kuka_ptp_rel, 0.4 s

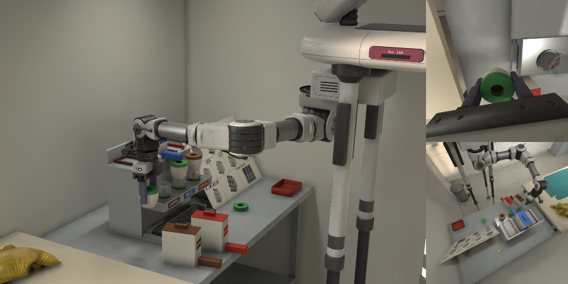R joints -83 95 94 97 86 85 157, 676 300 195, -1 0 -100, 17 -99 0, 57. Torso joints 660. Base. Camera -350 1713 878, 47 -84 -28, -87 -49 0

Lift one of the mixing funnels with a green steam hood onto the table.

PTP_REL {A1 -1.68, A2 -5.82, A3 6.18, A4 -7.17, A5 4.94, A6 -5.61, A7 -0.84}
GRIP(52.7)
